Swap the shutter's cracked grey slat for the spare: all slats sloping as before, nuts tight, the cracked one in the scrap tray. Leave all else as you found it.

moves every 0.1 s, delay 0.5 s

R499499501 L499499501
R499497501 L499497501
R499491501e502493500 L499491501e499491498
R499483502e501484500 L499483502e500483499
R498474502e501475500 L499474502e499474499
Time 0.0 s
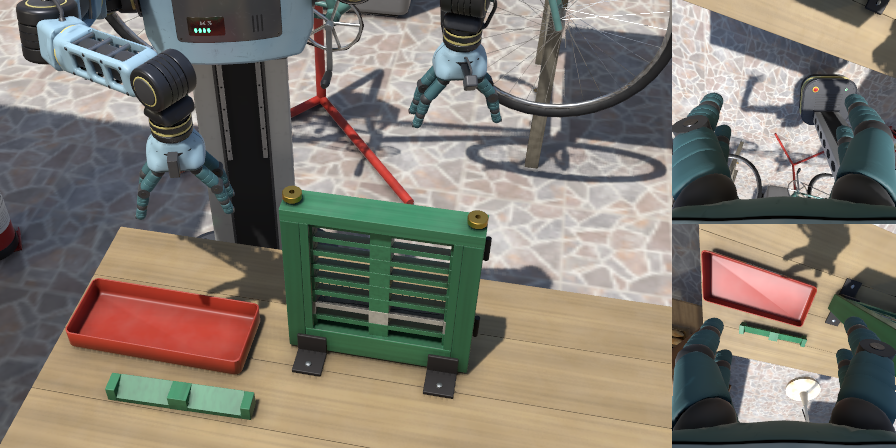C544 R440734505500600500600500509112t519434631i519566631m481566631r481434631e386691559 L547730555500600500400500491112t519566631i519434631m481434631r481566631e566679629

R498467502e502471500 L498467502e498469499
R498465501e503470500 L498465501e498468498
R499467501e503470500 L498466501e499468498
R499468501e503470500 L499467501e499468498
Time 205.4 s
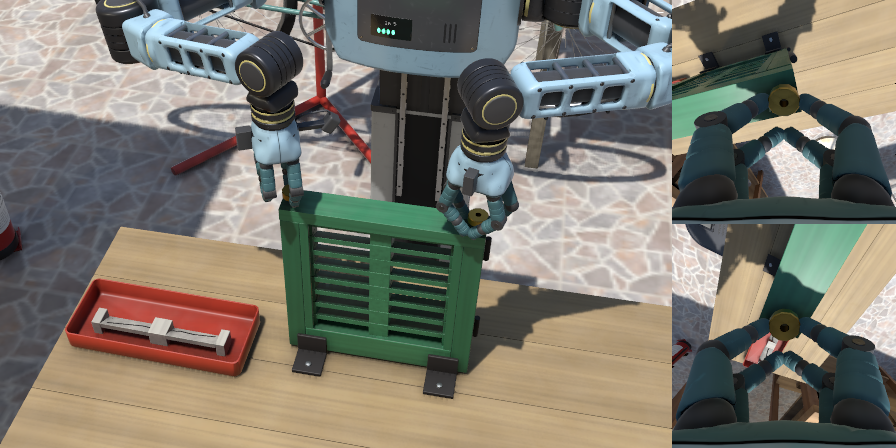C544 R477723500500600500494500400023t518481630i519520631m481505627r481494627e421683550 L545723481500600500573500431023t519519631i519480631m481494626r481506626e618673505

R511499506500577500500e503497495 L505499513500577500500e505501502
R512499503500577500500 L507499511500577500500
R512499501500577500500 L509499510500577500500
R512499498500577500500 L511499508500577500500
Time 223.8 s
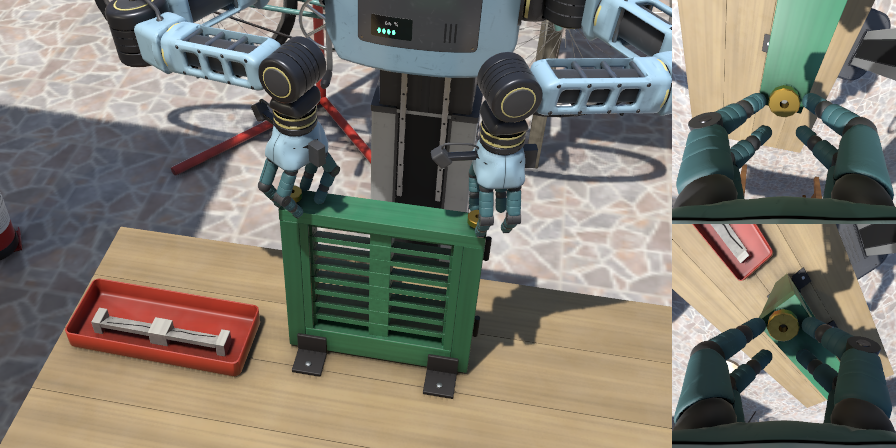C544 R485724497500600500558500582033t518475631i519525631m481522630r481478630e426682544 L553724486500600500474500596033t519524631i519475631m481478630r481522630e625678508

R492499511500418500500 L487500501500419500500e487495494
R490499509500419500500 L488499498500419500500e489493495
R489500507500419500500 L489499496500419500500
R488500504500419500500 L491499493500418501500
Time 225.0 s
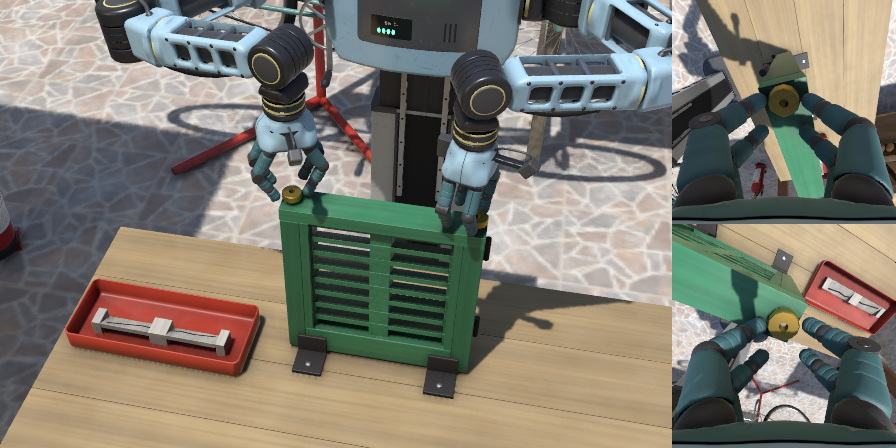C544 R479724503500600500410500457033t518476631i519525631m481524631r481476631e421684551 L544724486500600501475501403033t519524631i519475631m481476631r481524631e617675505

R503499489500422500500 L511499495500423500500
R503500492500443500500 L508499497500443500500
R502500496499466500500 L505499499500466500500
hold
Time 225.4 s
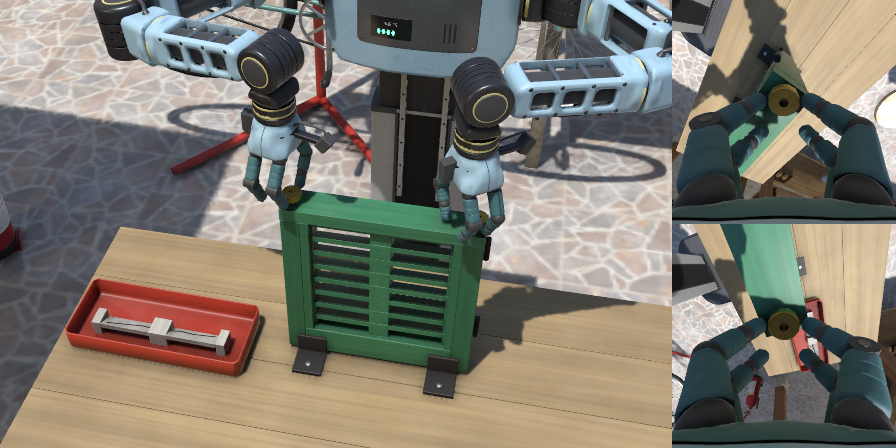C544 R477724500500600500474500403033t518476631i519525631m481524631r481476631e421683550 L544724482500600501558501419033t519524631i519475631m481476631r481524631e618674505

hold
hold
hold
R501499501500501500500t500506500i500495500m500495500r500505500 Lt500495500i500505500m500505500r500495500
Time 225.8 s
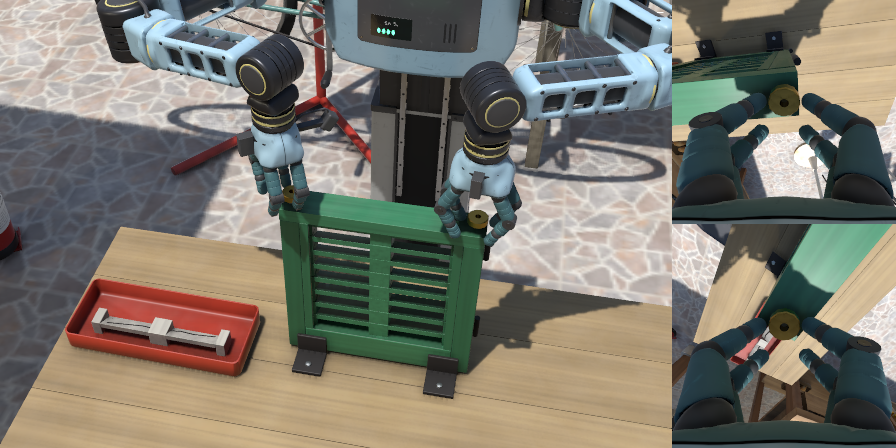C544 R477724497500600500551501414033t518476631i519525631m481524631r481476631e423683548 L547724480500600500599500484033t519524631i519475631m481476631r481524631e620673506

Rt500510500i500490500r500510500 L501500501499501500500
Rt500505500m500495500r500506500 L501500502499502500500t500495500i500505500m500505500r500495500
R500499502500502500500t500499500i500501500m500495500r500504500 L500500502500503500500t500501500i500501500m500505500r500495500
R500500502500505500500m500495500r500503500 L499500502500505500500m500505500r500495500
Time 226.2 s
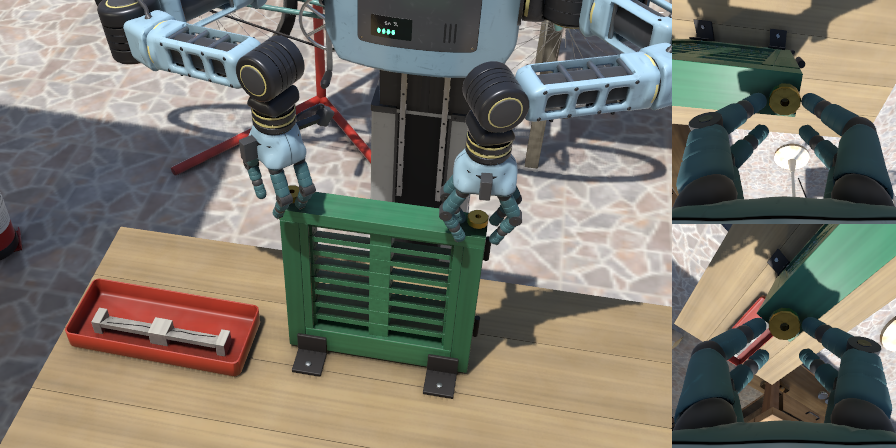C544 R477724497500600500555500417033t518476631i519525631m481524631r481476631e423683548 L547724480500600500599500489033t519524631i519475631m481476631r481524631e620673506

R499500503500512500500t500508498i500489497m500492498r500508498 L498500502500512500500t500492498i500512497m500510497r500490497
R499500506500531500500t500522491i500469486m500475487r500525487 L495499503500532500500t500478491i500531486m500527486r500473486
R498500509500550500500t500532483i500456472m500462473r500538473 L493499505500553500500t500468483i500544471m500538472r500462472
R499499512500565500500t501534480i500453467m500465472r500534472 L491499507500570500500t499467481i500546466m500533473r500467473
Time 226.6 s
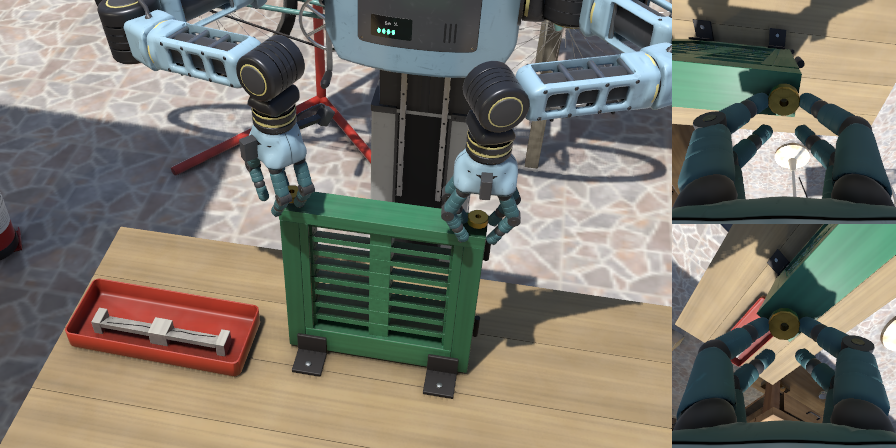C544 R477724497500600500554500416026t518479632i519521632m481519631r481483631e423683548 L548724480500600500599500487027t519521631i519478632m481481631r481519631e620673506

R500499513500573500500t501533482i500454468m500470477r500529477 L491499510499578500500m500530476r500470476
R503499513500576500500t500532482i500454467m500470476r500529477 L493499512499581500500t500469482
R505499512500577500500 L495499513499582500500e498501499
R507499511500577500500 L498499514500583500500e500500500
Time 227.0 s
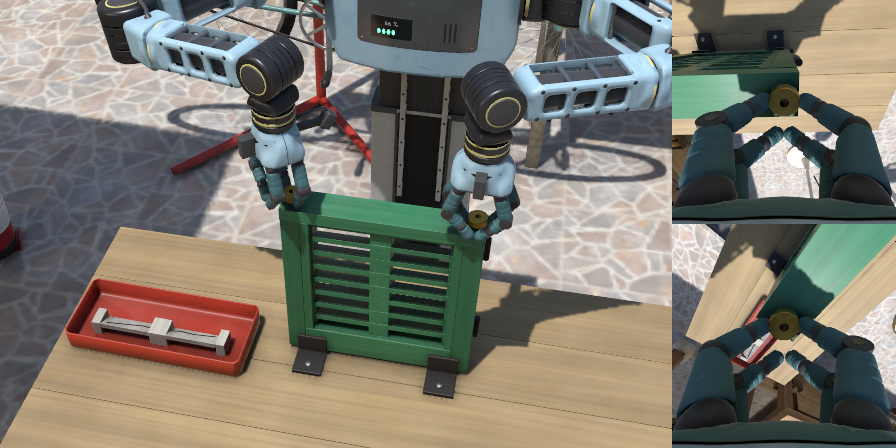C544 R477724498500600500531500405022t518481631i519520631m481506626r481495626e422683549 L546724481500600500592500461022t519519630i519481631m481495626r481505626e619674505

R509499510500577500500 L501499515500583500500
R510499508500577500500 L504499514500583500500
R511499506500578499500 L507499513499583500500
R512499503500578499500 L509499511499583500500
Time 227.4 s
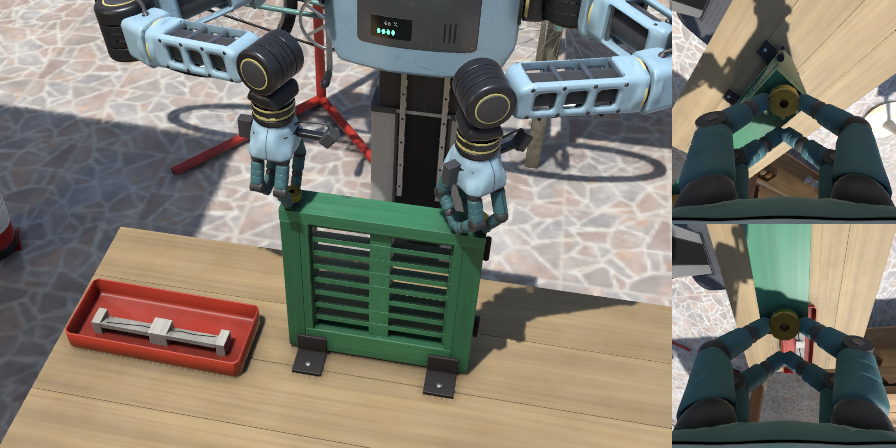C544 R477724501500600500454500411021t518482630i519520631m481505626r481496626e421684551 L544724483499600500532500405022t519519630i519481631m481495626r481505626e617675505

R512499501500578499500e507497492 L511499509499583500500
R511499498500577500500e506496492 L513499506499582500500
R510499496500577500500e509495490 L513499503499583500500
R509499494500577500500 L514499500499583500500
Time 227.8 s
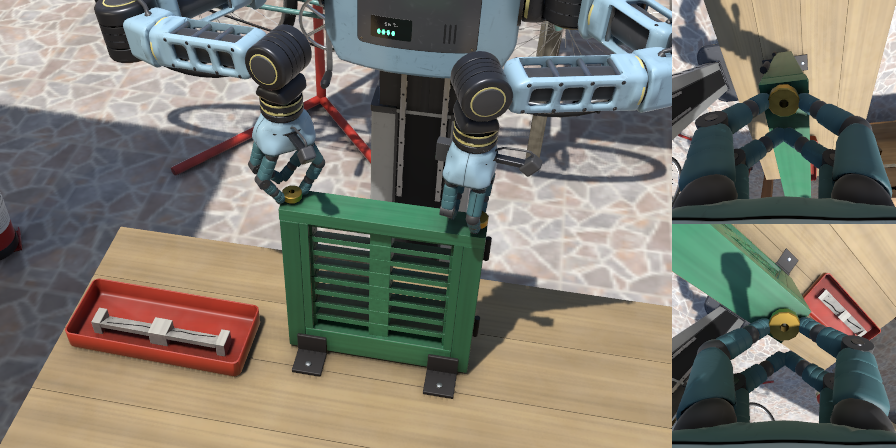C544 R480724504500600500404500473021t518482630i519520631m481505626r481496626e421684550 L544724487499600501446500416022t519519630i519481631m481495626r481505626e619676505

R507499492500578500500 L513499498499583500500
R505499491500578500500 L512499495500582500500
R503499490500578500500 L510499492500582500500
R500499490500577500500 L508499490500583500500
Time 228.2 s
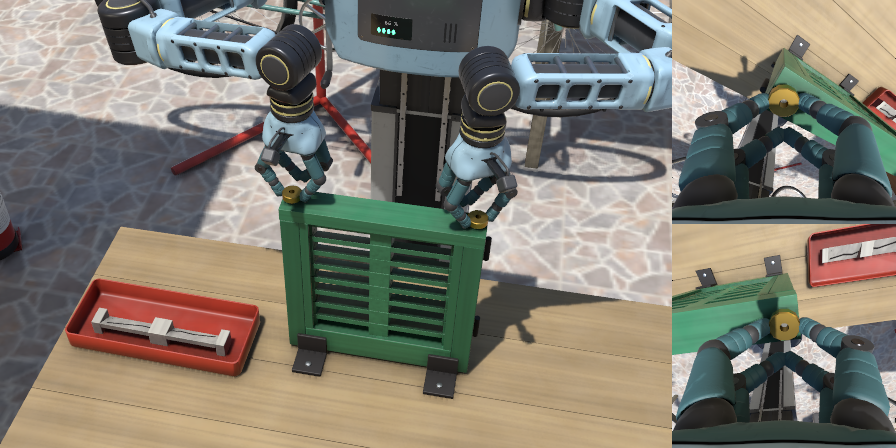C544 R484724503500600500415500553021t518482630i519519631m481505626r481496626e423683548 L548724490500600500401500489022t519519630i519481631m481495626r481505626e622677507

R498499490500577500500 L506499489499579500500
R496499491499577500500 L503499492499558500500
R494499492499574500500 L501499495500534500500
R495499495500555500500e500496499
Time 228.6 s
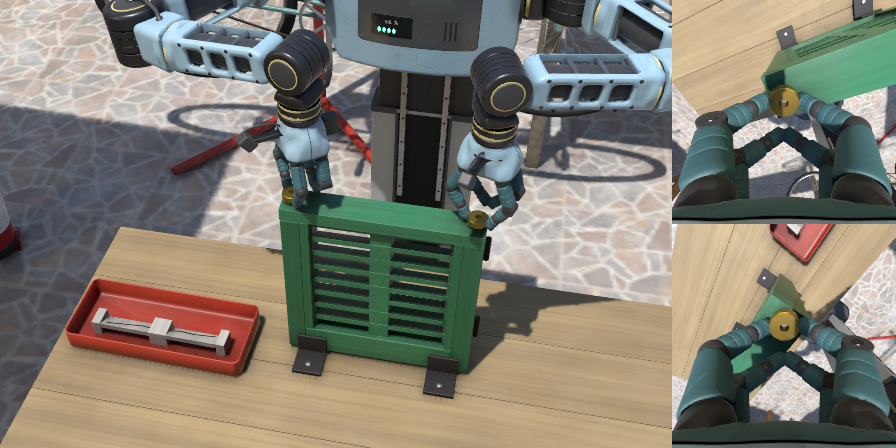C544 R486724500500600500482500598021t518482630i519520631m481505626r481496626e426683545 L551724488500600500429500570022t519519630i519481631m481495626r481505626e624678508

Le500496500
L500499501500502501500
hold
L500499501
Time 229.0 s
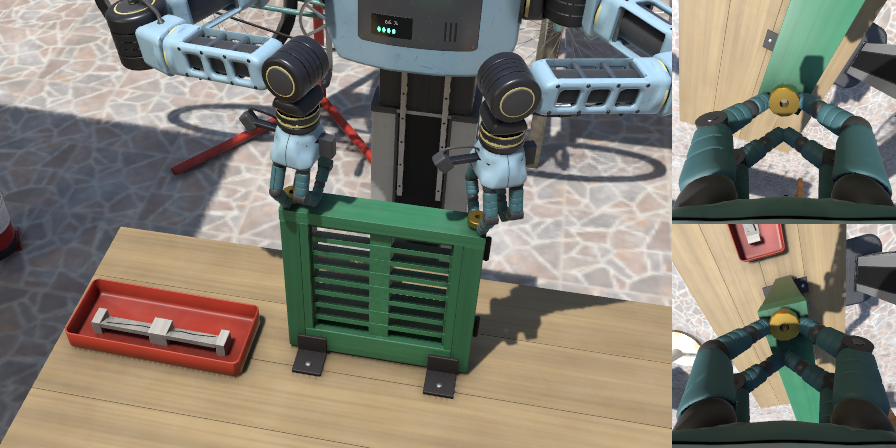C544 R485724496500600500567500575021t518482630i519519631m481505626r481496626e427683544 L553724485501600500492500600022t520519630i519481631m481495626r481505626e625679508

hold
R501499502500502501500 L500499501500501500500
R500499501500508501500 L500498500500507500500
R499499501500516500500 L500498498500515500500
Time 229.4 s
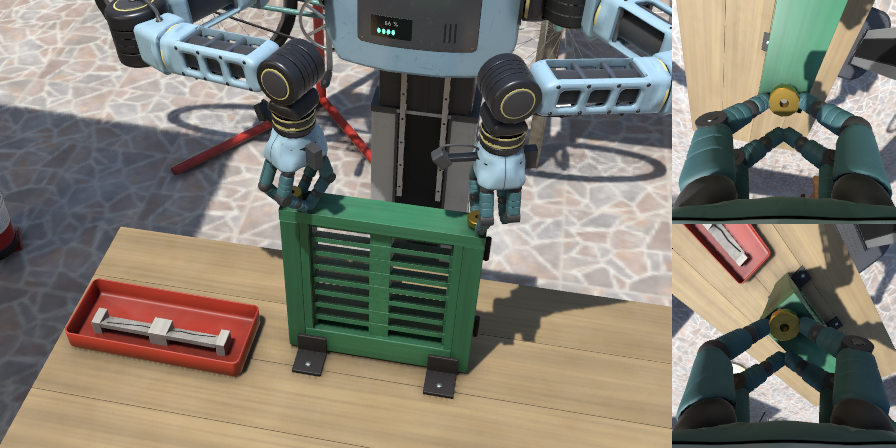C544 R484724495500600500579500561021t518482630i519520631m481505626r481496626e426682544 L553724485500600500495500600022t520519630i519481631m481495626r481505626e625679508

R498499500500522500500 L500498497500521500500
R497499500500525500500t501532482i499454466 L499499497500524500500
R497499500500526500500 L499499497500525500500
R497499500500527500500 L499499497500525500500
R496499501500527500500 L499498497500525500500
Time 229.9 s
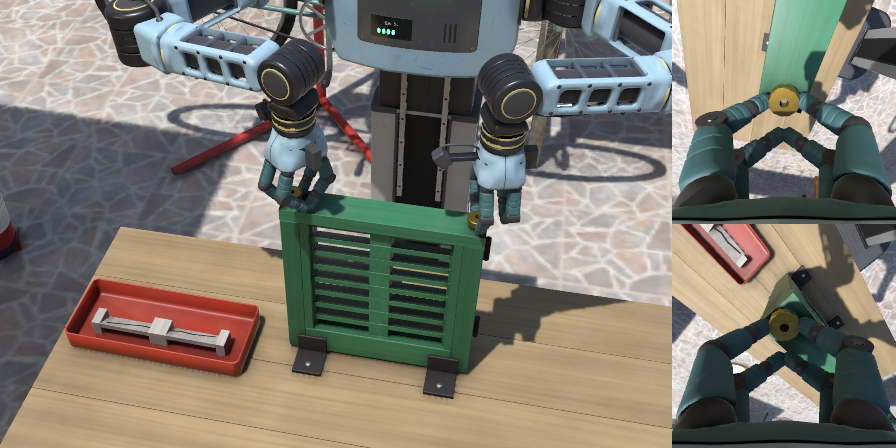C544 R484724495500600500583500555021t518482630i519519631m481505626r481496626e426682544 L553724485500600500500500600022t520519630i519481631m481495626r481505626e625678508

R496499501500526500500 L498498497500524501500
R498499501500520500500 L499499498500518501500t498469483i501546465
hold
Li501545465
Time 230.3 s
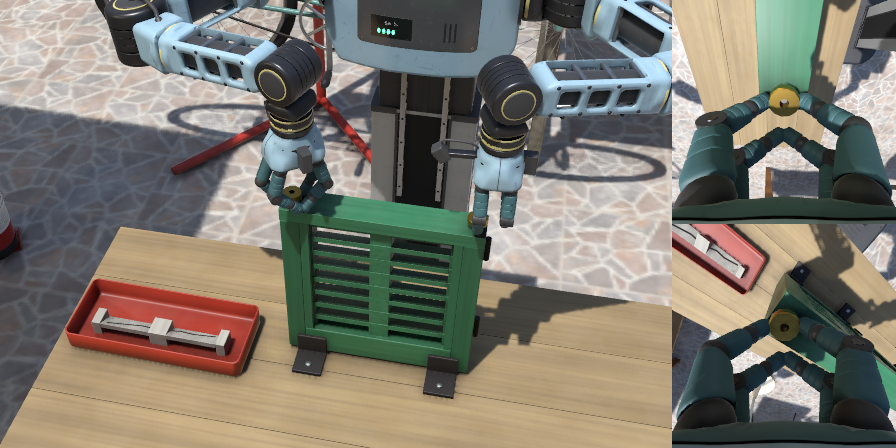C544 R483724495500600500594500535021t517482630i519519631m481505626r481496626e426682545 L553724484501600500522500597022t520519630i519481631m481495626r481505626e625679508

L500498501500503500500i501545466
Rt502532482i499454466
Ri499454466
Rt501525488i499462477m500476483r500524483 Lt499475488i501537477m500524483r500477483
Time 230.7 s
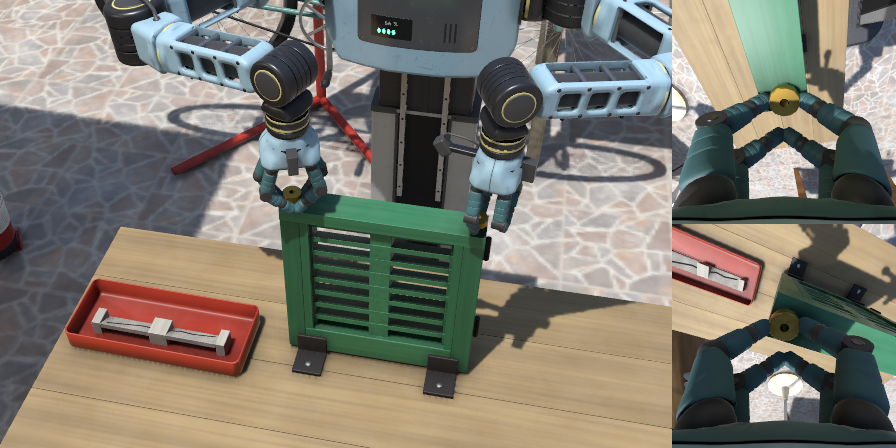C544 R482724495500600500599500511022t517482630i519520631m481505626r481496626e426682545 L553724483500600500544500590022t520519630i519481631m481495626r481505626e624679508

R501498502t500509497i499485495m500491495r500509495 Lt500491497i500514495m500509495r500491495
R501497502t500499500i500501500m500501500r500499500 L500497501t500501500i500499500m500499500r500501500
Rt500497500i500503500m500503500r500497500 Lt500503500i500497500m500497500r500503500
R500495501t500496500i500505500m500504500r500495500 L500495501t500504500i500495500m500496500r500504500
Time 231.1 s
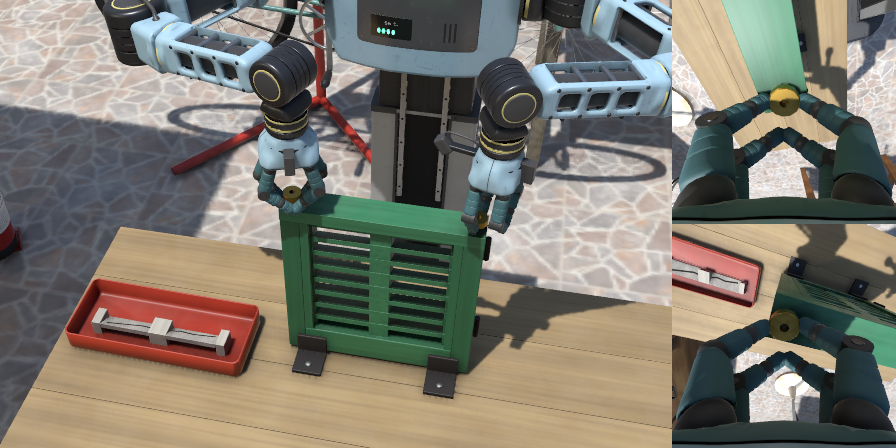C544 R482724495500600500600500508022t517482630i519520631m481505626r481496626e426682545 L552724483500600500546500589022t519519630i519481631m481495626r481505626e624679508

R500483501t501484500i500517500m500522503r500478504 L500485502t499517500i500483499m500477503r500523503
R499469503500499500500t501475500i500522500m500531505r500468505 L501473503500499500500t499524500i500478499m500468504r500532504
R496454513500492500500t501483500i500517500m500528504r500471504e497471506 L505458509500492500500t499516501i500483500m500471504r500529504
R493447527500484500500m500518501r500481501e490463516 L511449517500483500500t500506500
R487455547500473500500i500503500m500509500e481467529 L521454532500473500500m500491500r500509500
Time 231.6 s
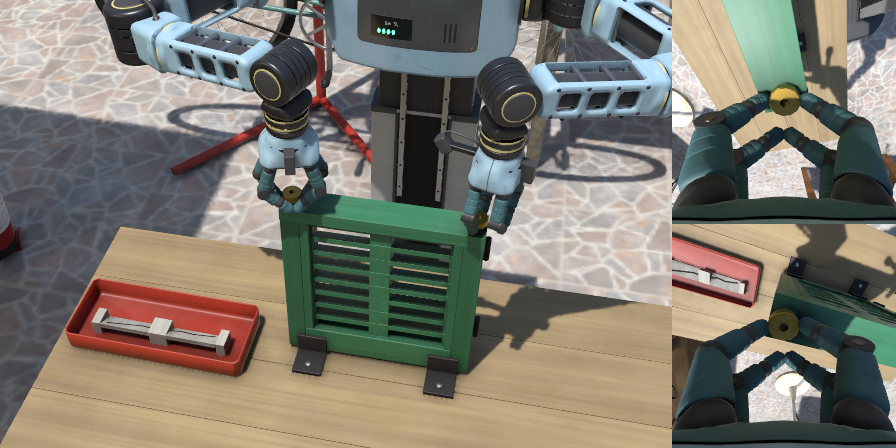C544 R482723495500600500600500507029t517477631i519523631m481509627r481492626e426681545 L552723483500600500547500588029t520523630i519478631m481492626r481508626e624679508

R484469563500465500500r500495500 L530466546500465500500
R481483572500460500500m500503500 L536480555501460500500
R480491573500460501500 L537489556501460499500
R482496563501465501500 L532495548501465499500m500499500r500501500
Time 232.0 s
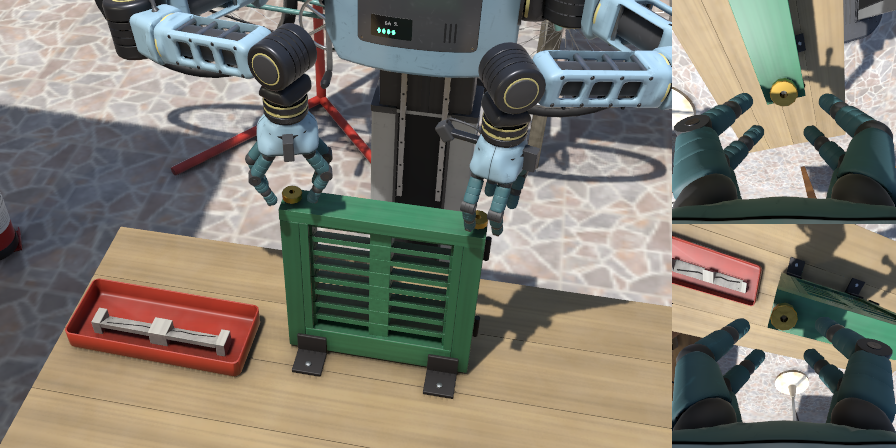C544 R481714496500600500599500511068t518457631i519541631m481536631r481464631e425675547 L553715484500600500543500590068t519543631i519459631m481464631r481536631e624675508

R486498549502473501500 L525498537501473499500
R491499531502483501500 L515499523501483499500
R496500517 L508500512
R498500507501496500500 L503500505501496500500
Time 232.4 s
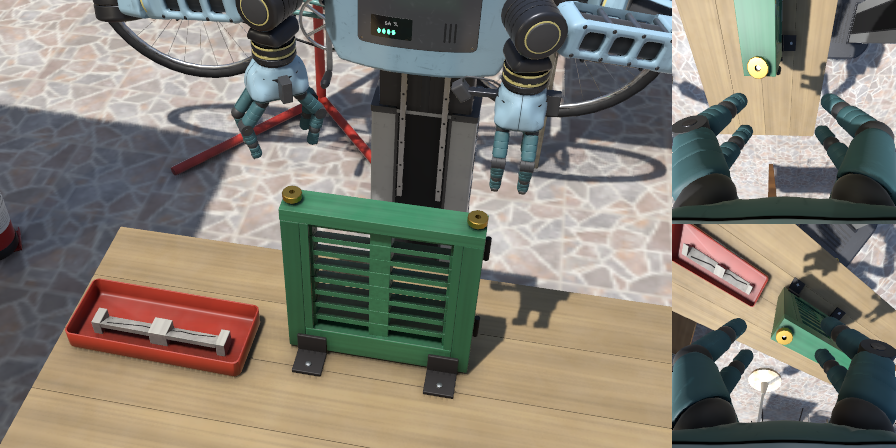C544 R476704514501600499589500545070t518457631i519543631m481542631r481458631e416671560 L562704497499600499509501600069t519543631i519457631m481458631r481542631e634672516

hold
R500500502 L501500502
hold
hold
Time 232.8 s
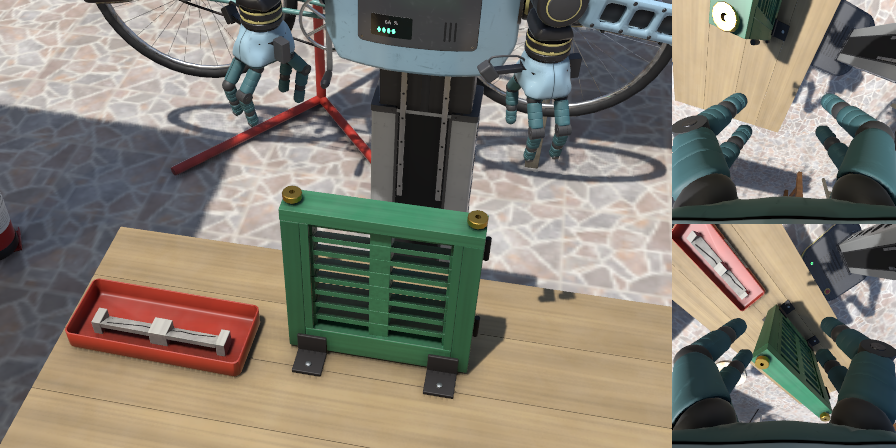C544 R472703529500600499573501568070t518457631i519543631m481543631r481457631e411672569 L569703508500600499481501598069t519543631i519457631m481457631r481543631e640672521

hold
hold
hold
hold
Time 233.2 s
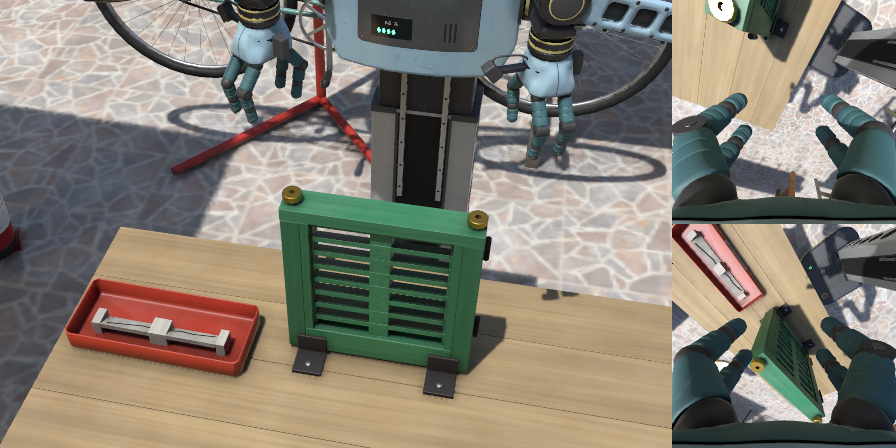C544 R472703529500600500572500570070t518457631i519543631m481543631r481457631e411672570 L569704508500600500479500598069t519543631i519457631m481457631r481543631e641672522

hold
hold
hold
hold
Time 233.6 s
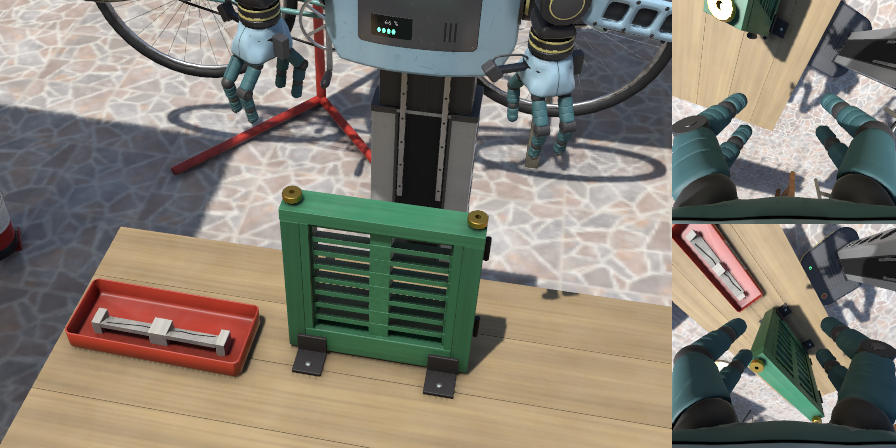C544 R472703529500600500572500570070t518457631i519543631m481543631r481457631e411672570 L569704508500600500479500598069t519543631i519457631m481457631r481543631e641672522

hold
hold
hold
hold
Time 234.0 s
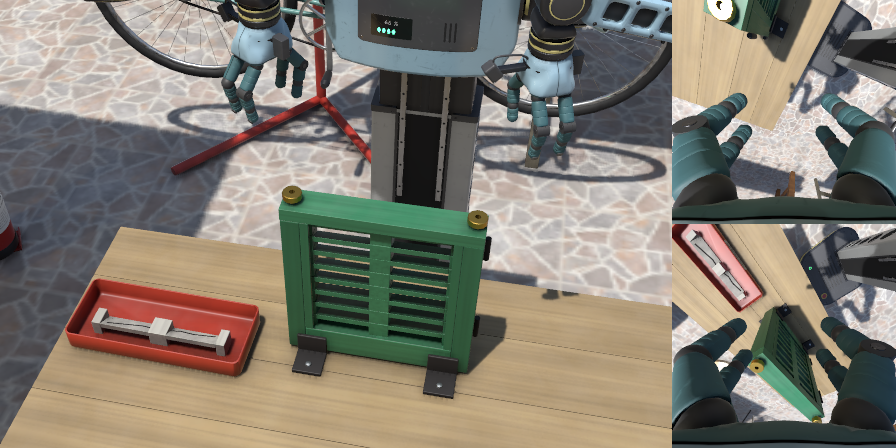C544 R472703530500600500572500570070t518457631i519543631m481543631r481457631e411672570 L569704508500600500479500598069t519543631i519457631m481457631r481543631e641672522

done
